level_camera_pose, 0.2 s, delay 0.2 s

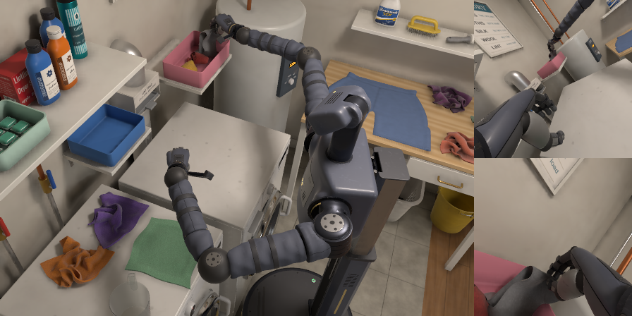R -48 998 1812, -41 72 57, -41 -70 58, 3, tips 14 40 122, 21 58 125, 4 58 125, -12 54 122, -27 55 109. L -125 1132 1073, -2 90 43, 5 44 -90, 41, tips 15 -19 124, 21 -75 126, 4 -75 126, -13 -75 122, -28 -78 110. Base. Camera 2224, 4 71 70, 100 -6 0
R488749703459572557459430558003t500500500i500500500m500500500r500500500l500500500 L469783518498590543505544410041t500500500i500500500m500500500r500500500l500500500 B500500500

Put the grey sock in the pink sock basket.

R487760702467581548454442567000t502508497i500493498m500497499 Ll500501500
